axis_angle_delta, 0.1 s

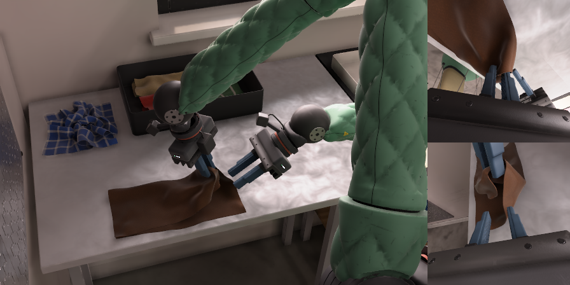R 532 386 53, -17 80 -57, 98 20 0, 31. L 525 455 94, 6 -31 -95, 78 -58 23, 11. Camera -356 519 943, 75 -7 -66, -9 -100 0

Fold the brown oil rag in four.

right position: -1.1 0.7 0.3; rotation: -0.86 -0.52 -0.01 0.8
left position: 0.0 0.0 0.0; gripper: 0.8
